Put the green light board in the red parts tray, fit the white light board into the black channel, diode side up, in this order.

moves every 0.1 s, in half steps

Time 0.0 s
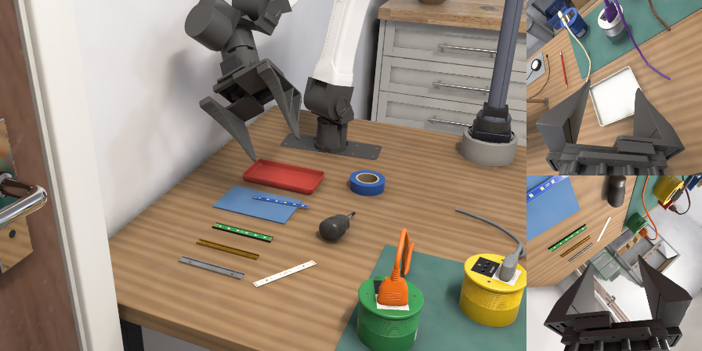C528 R506597449526555420579440484075 L657597414469568434449546572075

R500500500500500500460
R490502497502512504460
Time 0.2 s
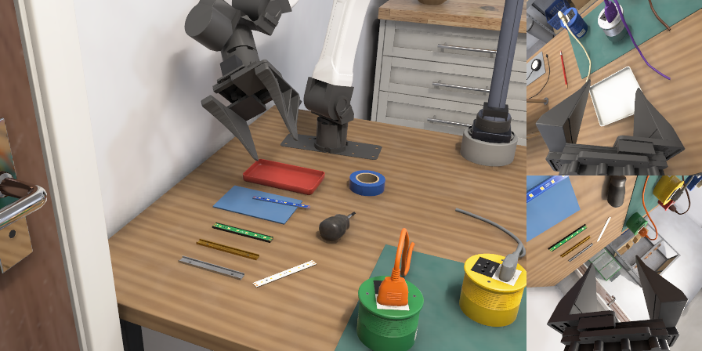C528 R506597449526555420579440484057 L657597414469568434449546572075

R477504491505528509460
R471508491509548513460
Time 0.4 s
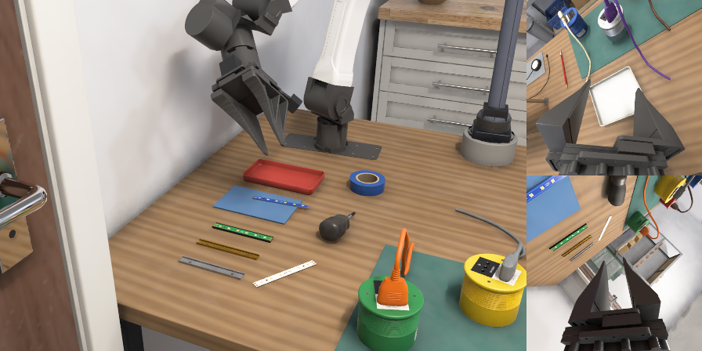C528 R506597449523556420578441481017 L657597414469568434448546572075

R473512491514564518472
R479514493518578518500
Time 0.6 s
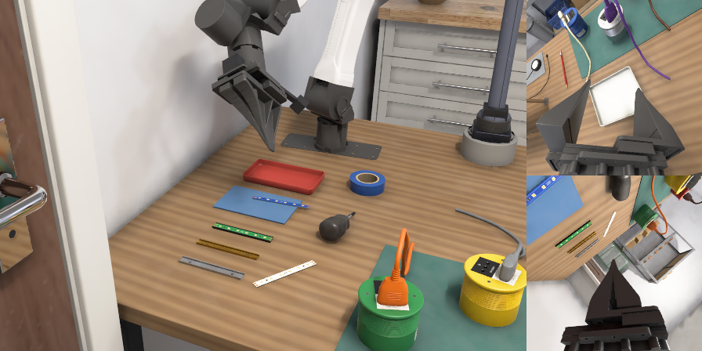C528 R505598449513559420578444472000 L657597414469568434448546572075

R481518494522588519500
R474520495526596517500
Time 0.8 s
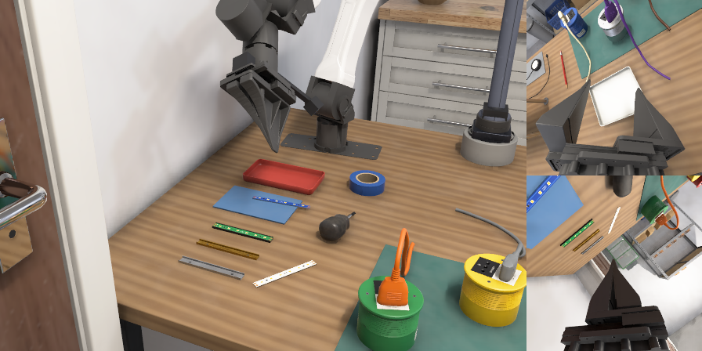C528 R506599448500562422575449459000 L657597414469568434448546572075

R468522498532602518500
R462524502536606516500
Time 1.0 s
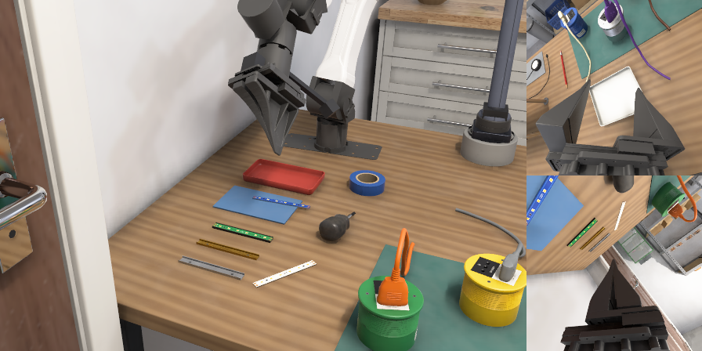C528 R506600448489566426571453447000 L657597414469568434448546572075

R459528509540610519500
R458524513540610519500
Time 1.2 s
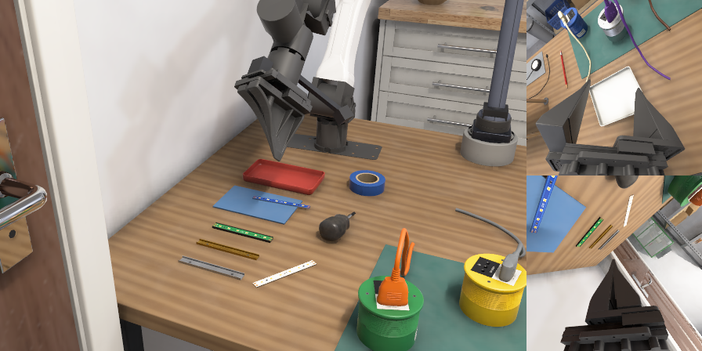C528 R506602447474571434561459432000 L657597414469568434448546572075

R456520511540610519500
R459512507538608517500
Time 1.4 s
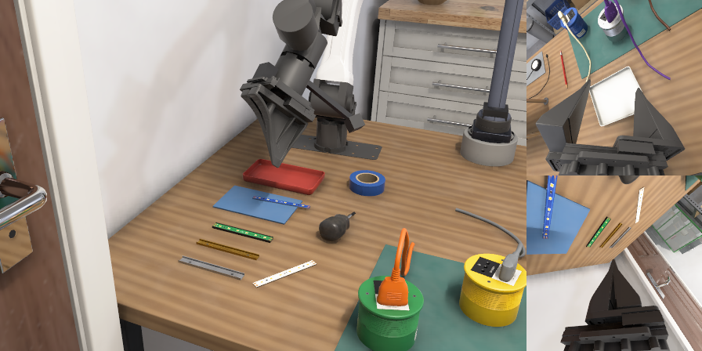C528 R504604446457576451543470415000 L657597414469568434448546572075

R465508504535604512500
R476512501534602504500
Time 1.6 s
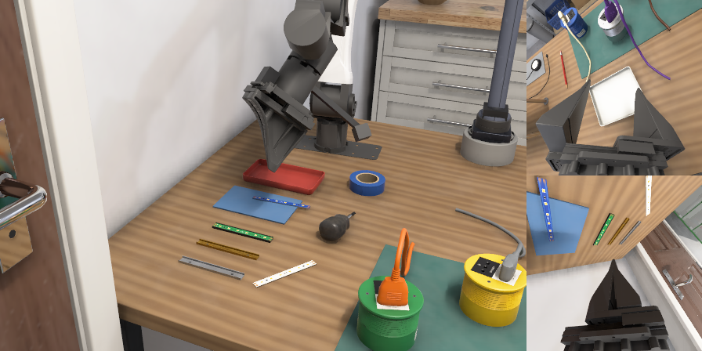C528 R502605445448578467526477406000 L657597414469568434448546572075

R484514502532600498500
R490522499531598490500
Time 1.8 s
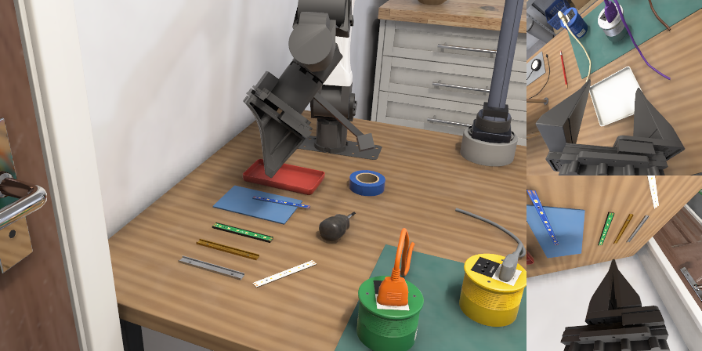C528 R501605443443580482507483402000 L657597414469568434448546572075

R491532493528596483500
R491546491524586483500
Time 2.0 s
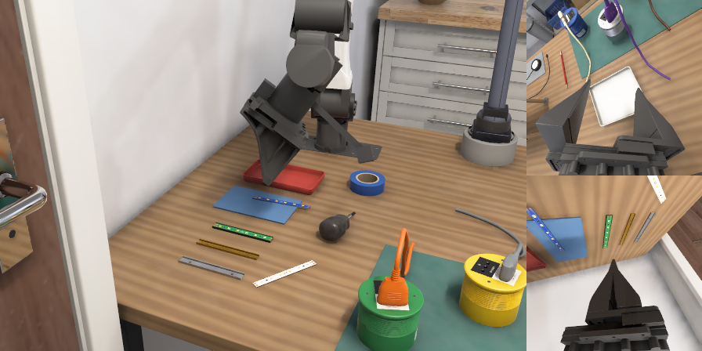C528 R500607441445583497488488401000 L657597414469568434448546572075

R491560493522576484500
R490564499520560488500
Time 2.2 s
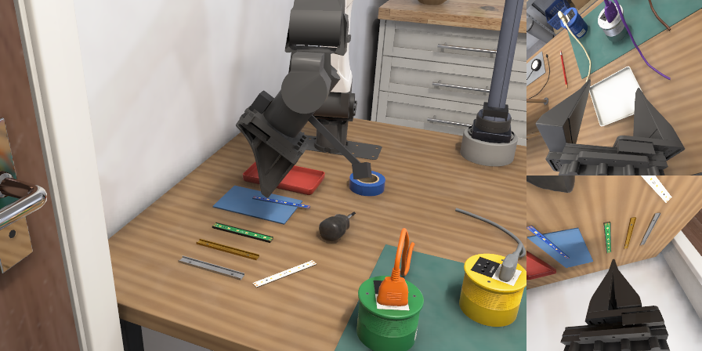C528 R500611439447585509473493404000 L657597414469568434448546572075

R492560503515546490500
R491544505511534493500
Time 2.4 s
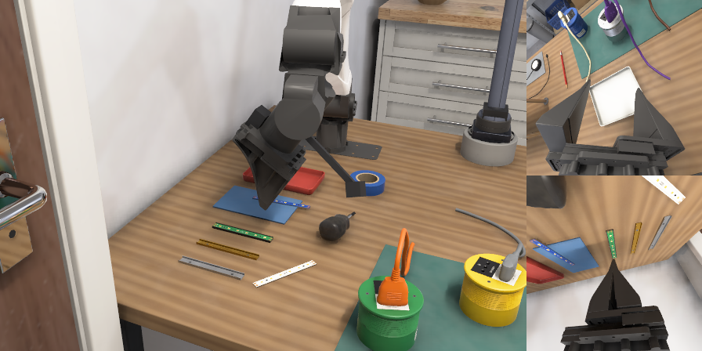C528 R499615439450585518463498407000 L657597414469568434448546572075

hold
hold
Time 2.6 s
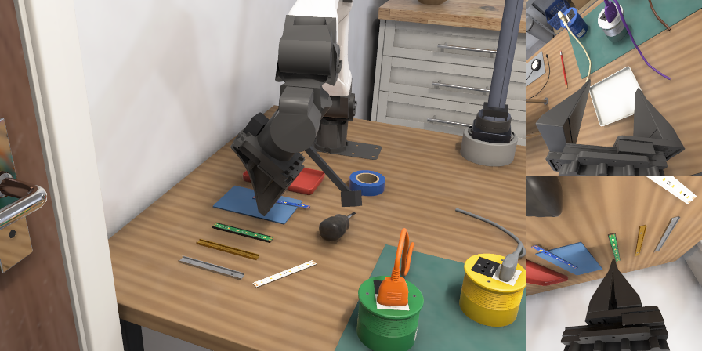C528 R499617440452585521460500409000 L657597414469568434448546572075

hold
hold
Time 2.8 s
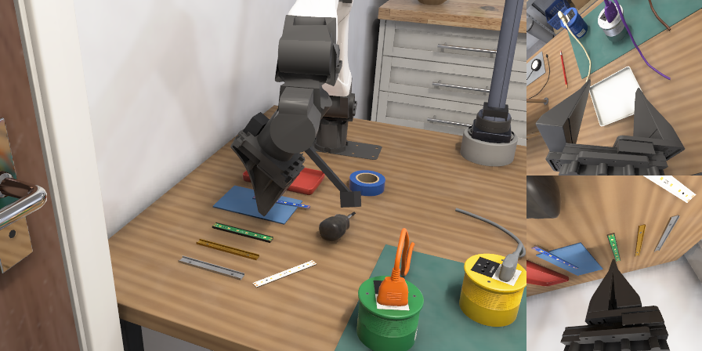C528 R499617440452585522458500409000 L657597414469568434448546572075

hold
R498504500500504496500
R500508502505502493500
R500512504511500489500
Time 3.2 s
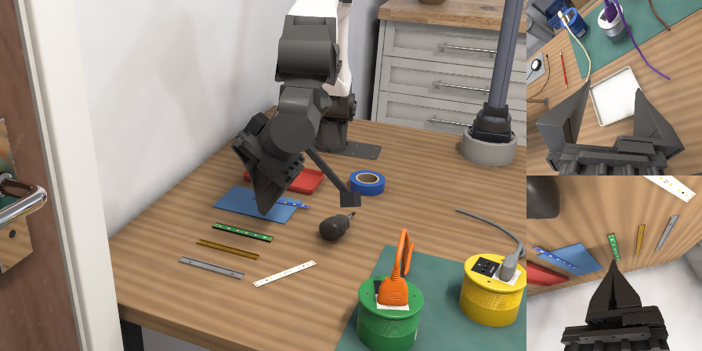C528 R499617440452585522457500410000 L657597414469568434448546572075

R494520503516500486500
R488530501518500484500
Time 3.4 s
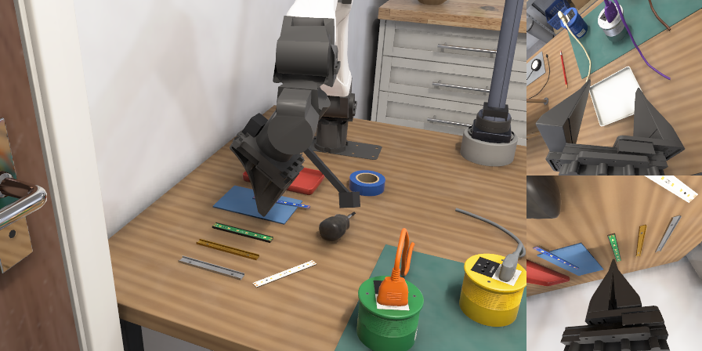C528 R499617440454585524457502410000 L657597414469568434448546572075

R484534498518500484500
R484532498516502488500
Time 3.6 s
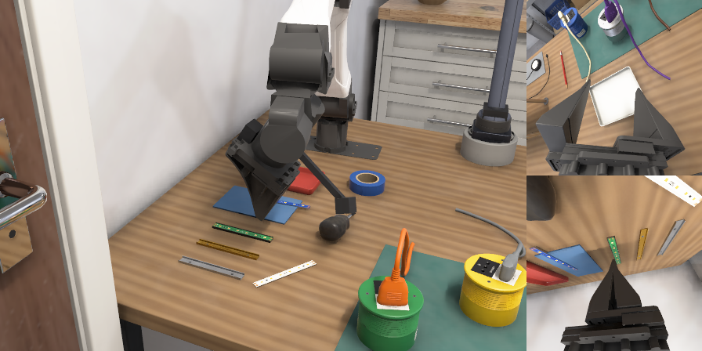C528 R498619440456586527457506410000 L657597414469568434448546572075

hold
R494514499
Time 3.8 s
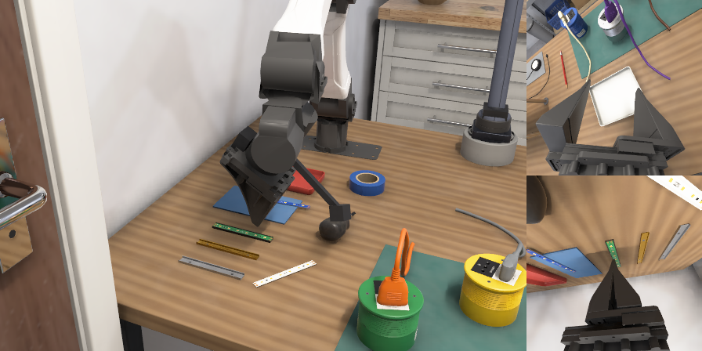C528 R497621439458586529457509410000 L657597414469568434448546572075

R498506500505500495500
hold
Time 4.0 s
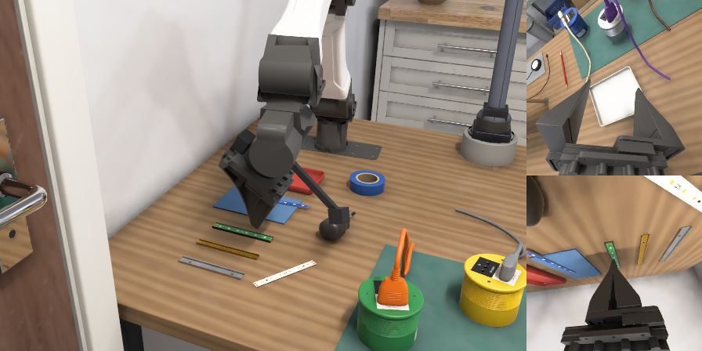C528 R496622439458586530457510410000 L657597414469568434448546572075

R498504500
hold
hold
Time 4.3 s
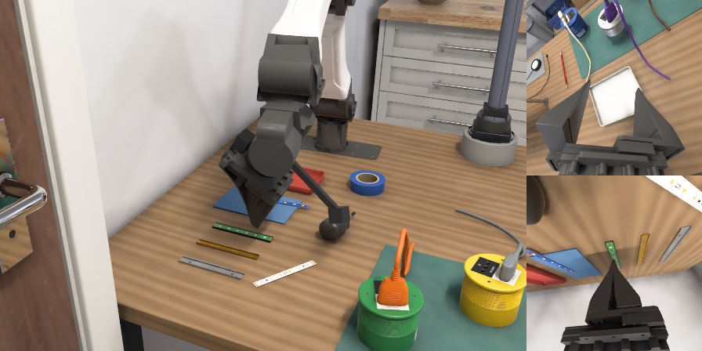C528 R497621439458586530457511410000 L657597414469568434448546572075

R493514505504500498500
R489522509506500503500
R487530509508498503500
R485534510510498503500
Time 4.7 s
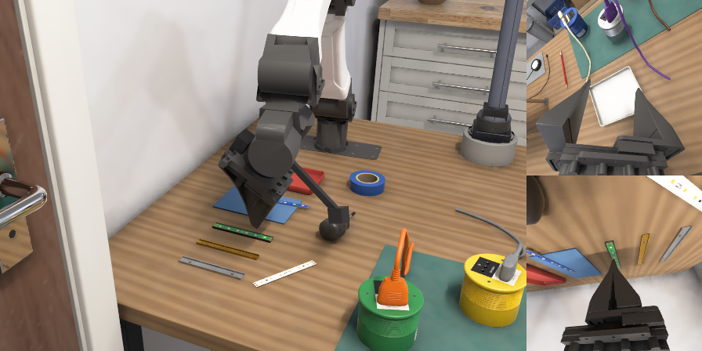C528 R496622439458586530457511410000 L657597414469568434448546572075

R477528511507498505500
R468516516505498505500
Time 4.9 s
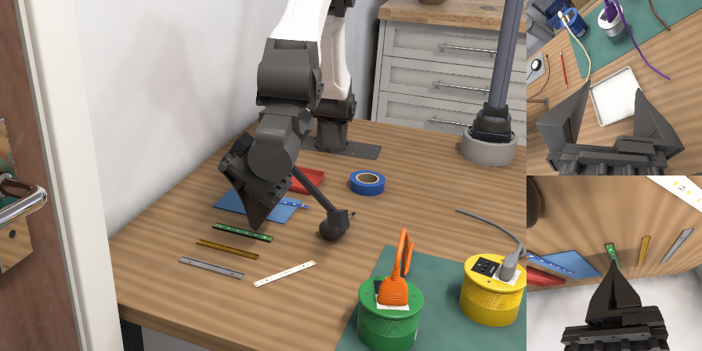C528 R496623439458585531457511410000 L657597414469568434448546572075

R459508519
R453504523
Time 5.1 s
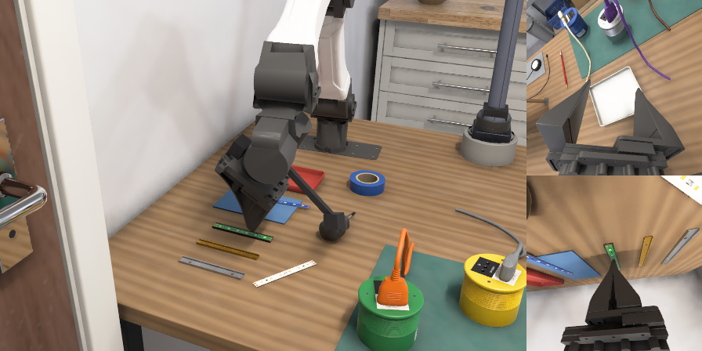C528 R495624440458585531457512410000 L657597414469568434448546572075

R449502524502498504500
R449500526502498504500
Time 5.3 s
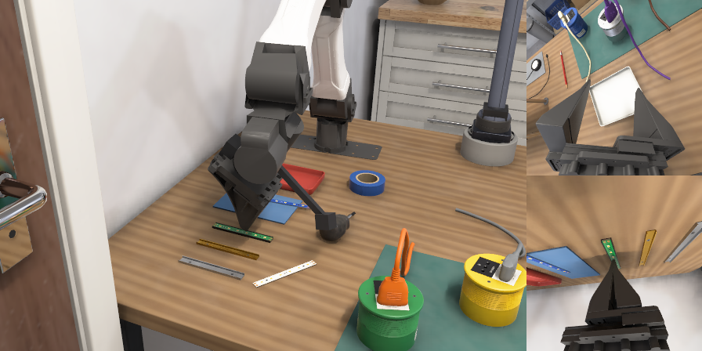C528 R492624442458585533457513411000 L657597414469568434448546572075

R451496524
R451494520499498506500
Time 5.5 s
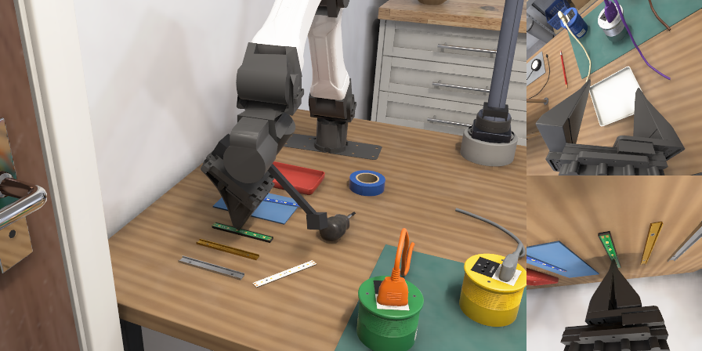C528 R489625443458584533457513411000 L657597414469568434448546572075

R451492522
R451492524
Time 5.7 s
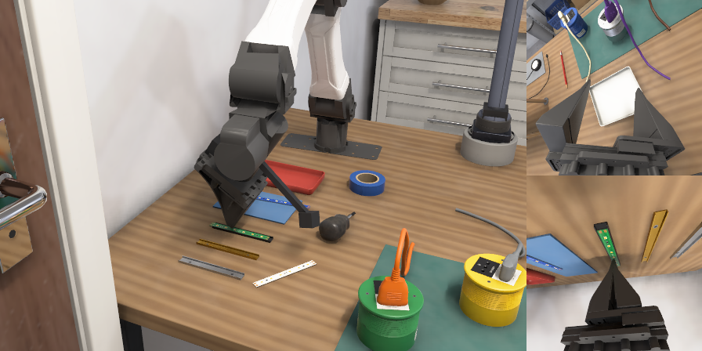C528 R487625444457584533456513411000 L657597414469568434448546572075

R453492527
R455488527502498504500
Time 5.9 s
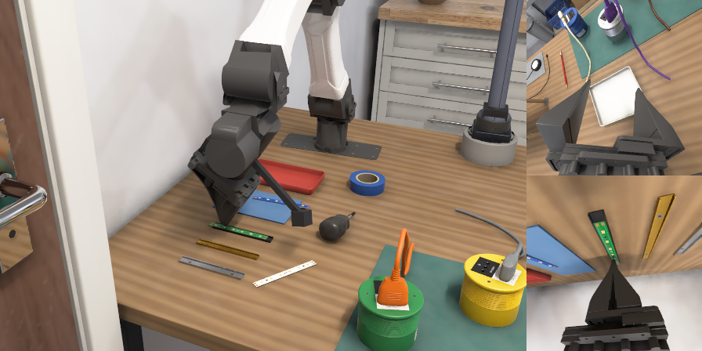C528 R484625446457584533456513411000 L657597414469568434448546572075

R460474517500498504500
R465458506496496504500
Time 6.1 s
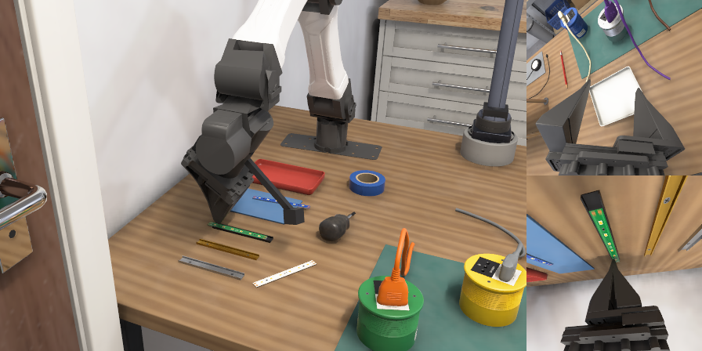C528 R481625447457584533456513411000 L657597414469568434448546572075

R470450500
R468444500494496503500
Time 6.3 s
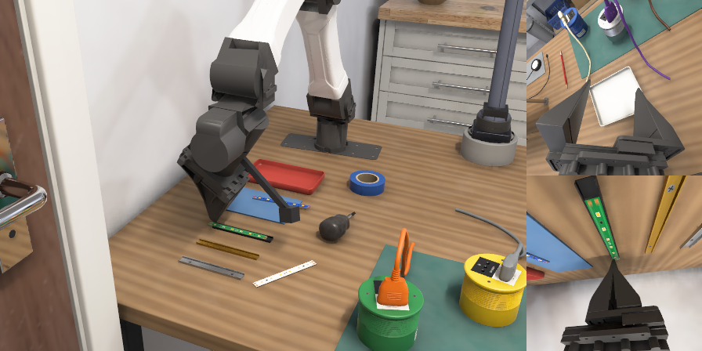C528 R480624448457584533456513411000 L657597414469568434448546572075

R466446500492498503500
R468452502
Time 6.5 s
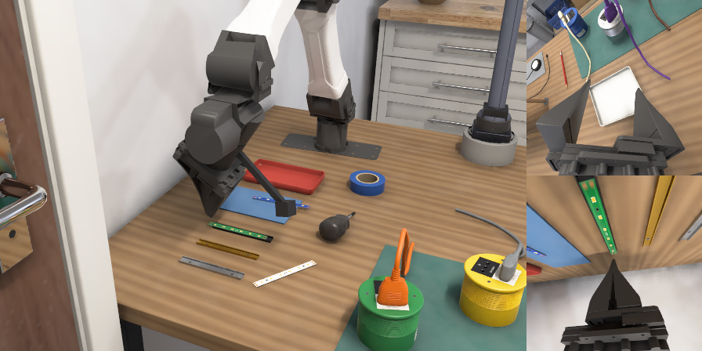C528 R479622448457584533457513411000 L657597414469568434448546572075

hold
hold
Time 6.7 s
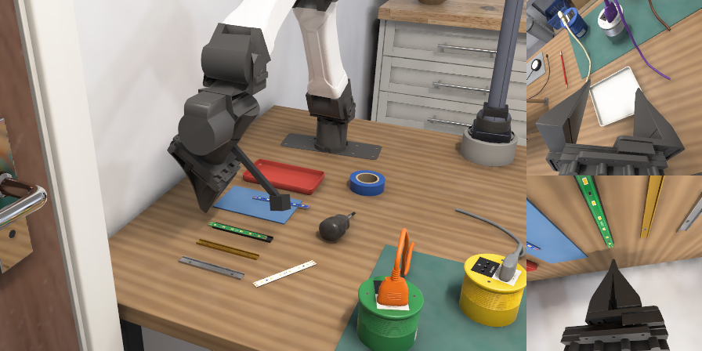C528 R477620448457584532457511411000 L657597414469568434448546572075

hold
R492476497
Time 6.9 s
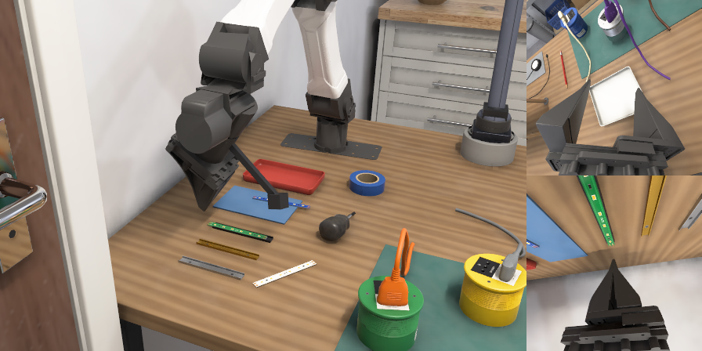C528 R477620448457584532457512411000 L657597414469568434448546572075

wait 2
R505492495498502500500
R517504492498504496500
R530508487
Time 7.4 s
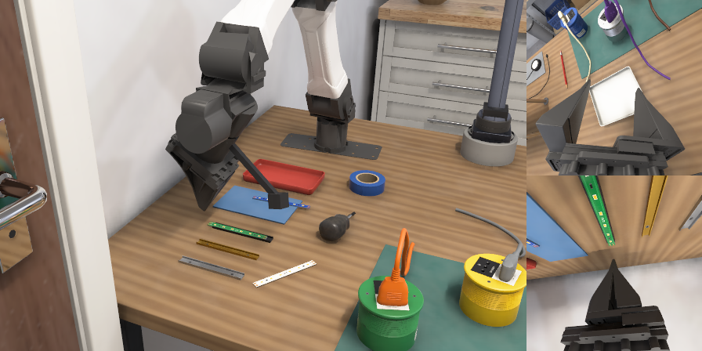C528 R477620448457584532457512410000 L657597414469568434448546572075

R541508481499504494500
R549510476499504494500
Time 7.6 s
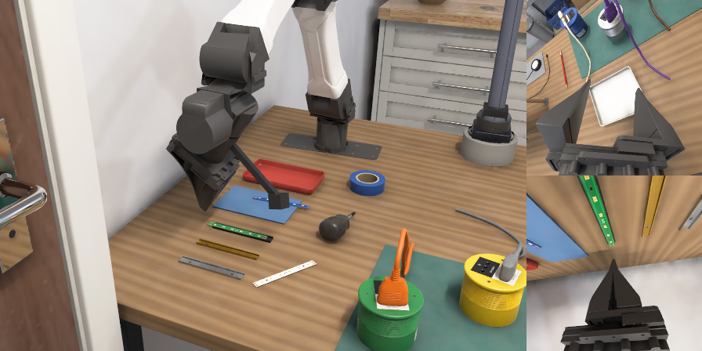C528 R478620448457585532456512411000 L657597414469568434448546572075

R555512474
R556514472501504494500
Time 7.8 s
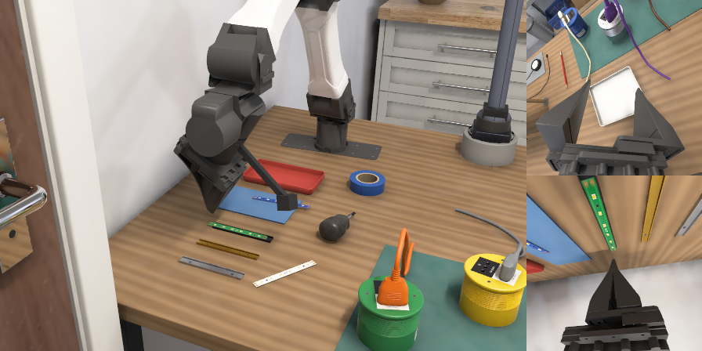C528 R480620447458585531457512411000 L657597414469568434448546572075

R553514474501504494500
R551514476501506494500
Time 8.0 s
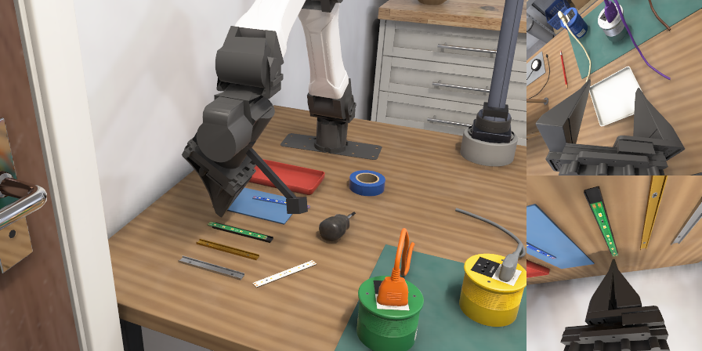C528 R484621445459585532457512411000 L657597414469568434448546572075

R551512476
R549510476501504494500
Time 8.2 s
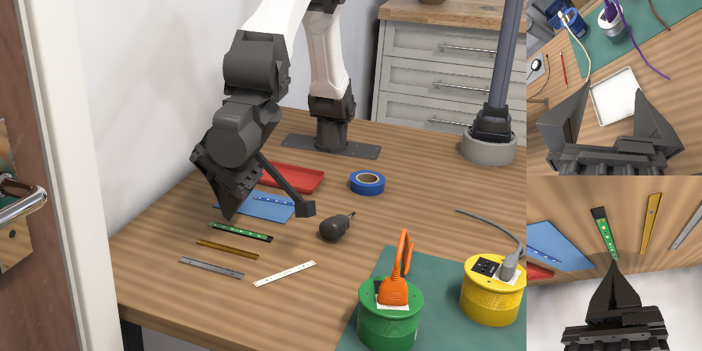C528 R487622444459586532456513411000 L657597414469568434448546572075

R547508475
R541508477500502496500
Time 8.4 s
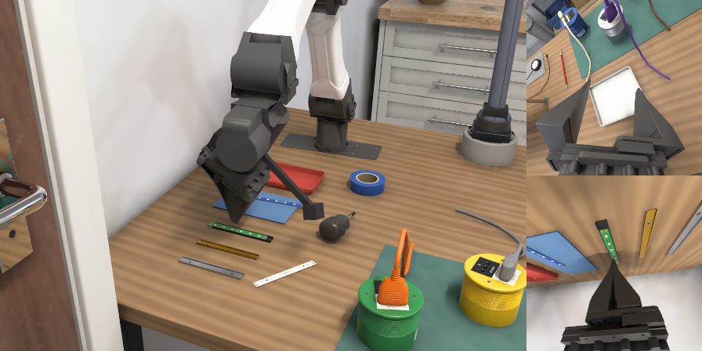C528 R490622442460586532456513411000 L657597414469568434448546572075

R533508480
hold
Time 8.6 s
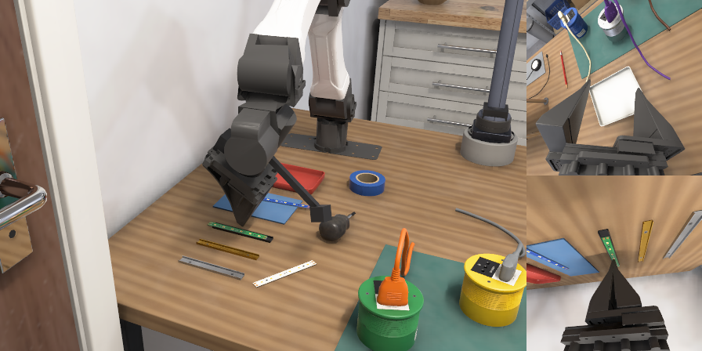C528 R492622441460586532457513411000 L657597414469568434448546572075

R515506490
hold
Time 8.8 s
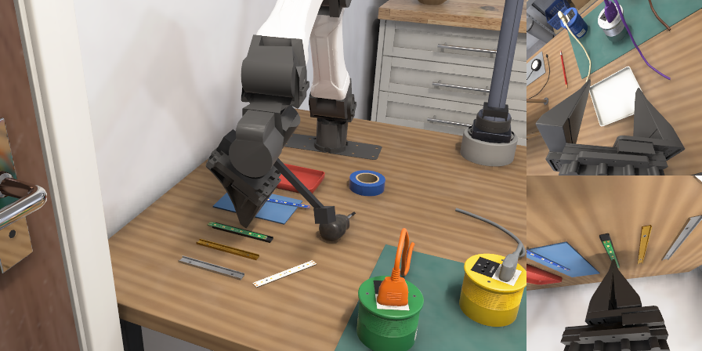C528 R493622440460586532456513411000 L657597414469568434448546572075

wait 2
R505512505506500501500
R505518513510500503500
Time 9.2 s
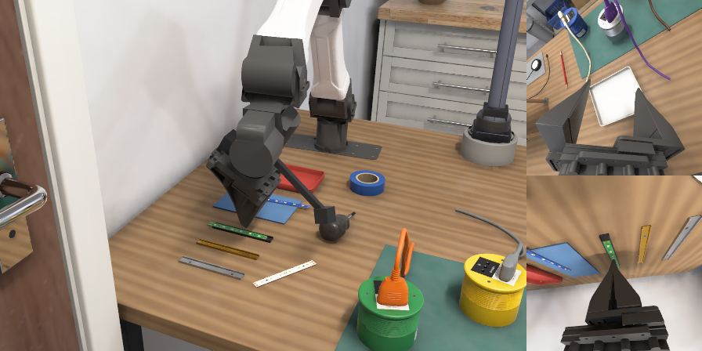C528 R493622440460586532456513411000 L657597414469568434448546572075

R503524510509498505500
R501530506507498507500
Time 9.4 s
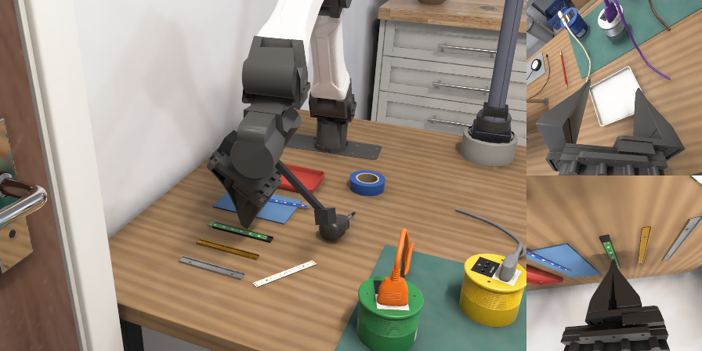C528 R493622440460586532456513411000 L657597414469568434448546572075

R489522509
R476514513503498506500
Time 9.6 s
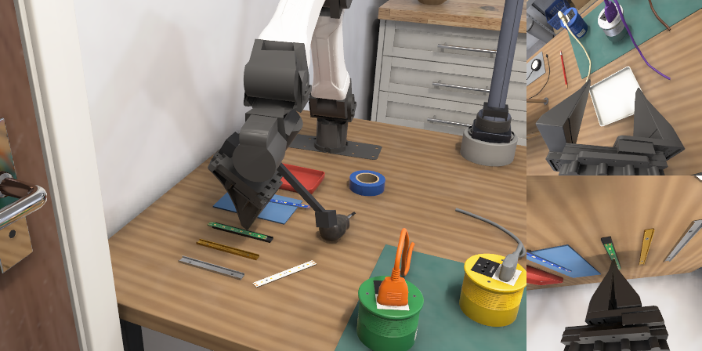C528 R493623441459585533456513411000 L657597414469568434448546572075

R466508516
R457506521501498506500
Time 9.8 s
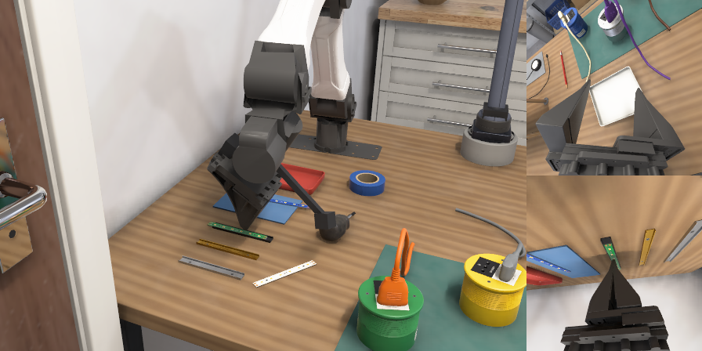C528 R492624441459585533456513411000 L657597414469568434448546572075

R449504524
R445500526
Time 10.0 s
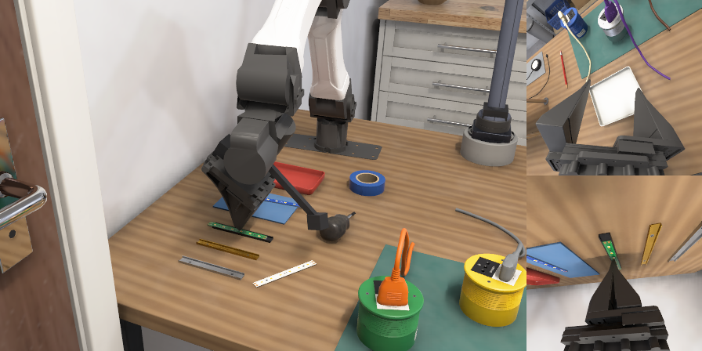C528 R489625443458584534456514411000 L657597414469568434448546572075

R445496522501498506500
R447494524
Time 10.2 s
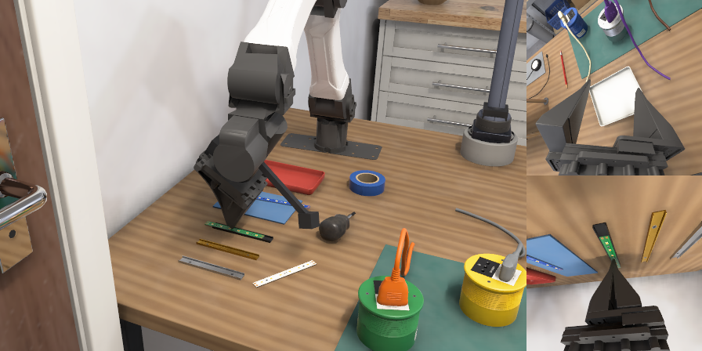C528 R486625444458584534455514412000 L657597414469568434448546572075

R449492524
R455490525502498504500
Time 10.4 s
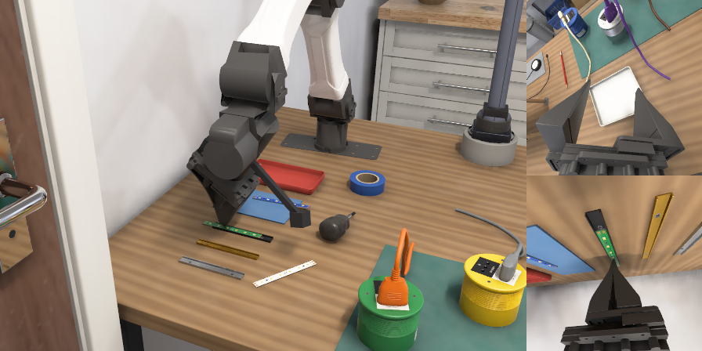C528 R484625445458584534455514412000 L657597414469568434448546572075

R462476516500498502500
R469462508496496502500
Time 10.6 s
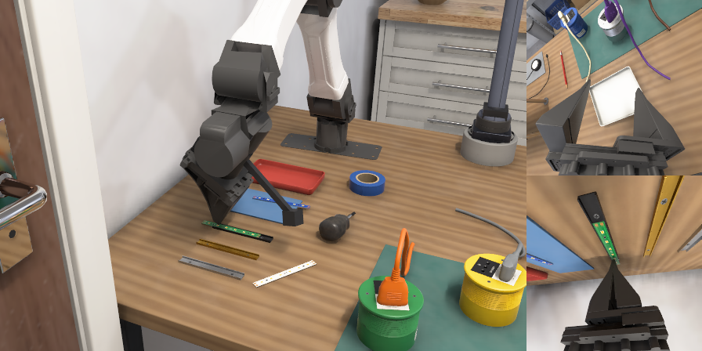C528 R482625447458584535455515412000 L657597414469568434448546572075

R472452501
R470444496492496503500
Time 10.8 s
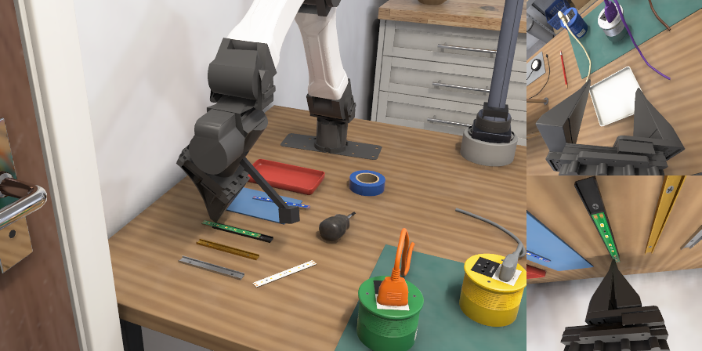C528 R481624447458584535456515412000 L657597414469568434448546572075

R470444496
R470450500
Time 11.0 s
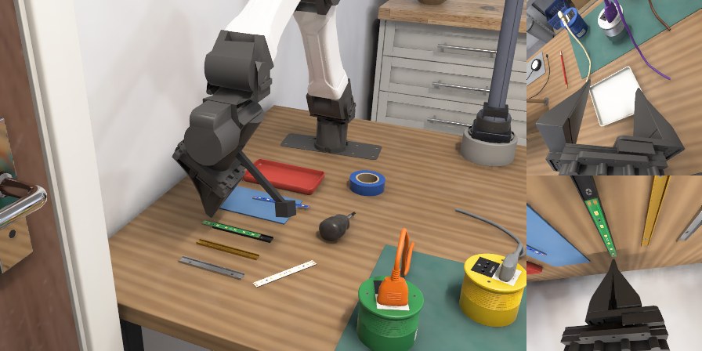C528 R479621447458584533456513411000 L657597414469568434448546572075

R477460503494500503500
hold
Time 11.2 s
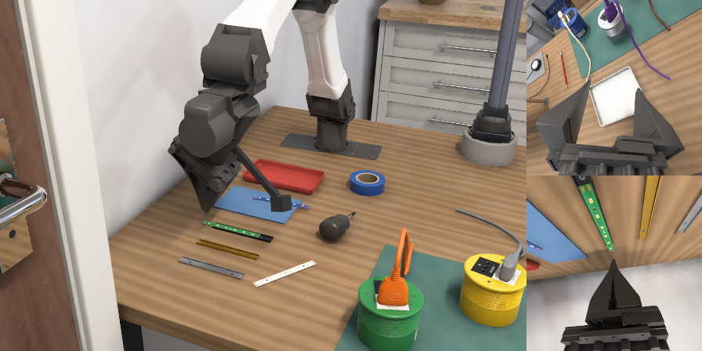C528 R478620447458584533456512411000 L657597414469568434448546572075

hold
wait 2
R509494495498502498500
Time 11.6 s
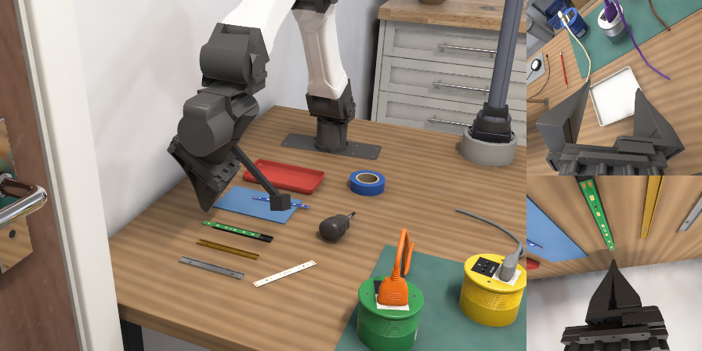C528 R477620448458584533456513411000 L657597414469568434448546572075

R523508491501504494500
R534512484499504494500
R543512477
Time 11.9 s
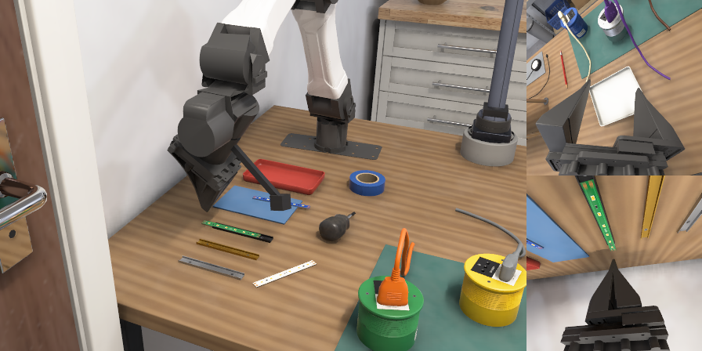C528 R478620448458584533456513411000 L657597414469568434448546572075

R550514472497504492500
R554516470
